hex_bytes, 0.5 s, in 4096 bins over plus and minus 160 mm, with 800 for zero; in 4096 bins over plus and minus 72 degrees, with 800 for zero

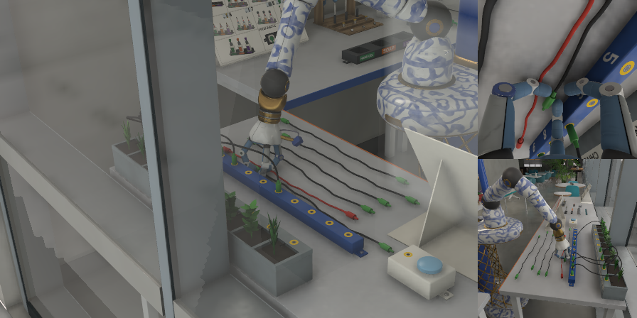R 7 1009 1812, -20 97 -17, -79 -26 -55, 22, tips 0 -19 130, 17 10 133, -17 10 133. Base. Camera 1013, -2 47 88, 100 5 0

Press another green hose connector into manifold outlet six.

7FE7D57FD800800800EE980082C8047BA7D480283C7D5803800800800
